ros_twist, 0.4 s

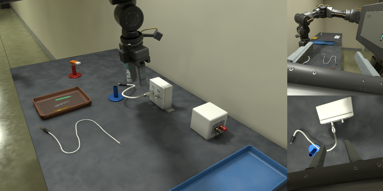R 620 -217 118, 14 -4 -99, -29 -96 -1, 50. L 399 204 366, -17 -98 -7, -96 18 -22, 110. Camera 106 -692 452, 65 57 -49, 66 -75 0

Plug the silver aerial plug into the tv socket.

right_twist: {linear: {x: -0.038, y: 0.010, z: 0.069}, angular: {x: 0.00, y: 0.00, z: 0.00}}
right_gripper: {position: 0.050}
left_twist: {linear: {x: 0.000, y: 0.000, z: 0.000}, angular: {x: 0.00, y: 0.00, z: 0.00}}
left_gripper: {position: 0.110}
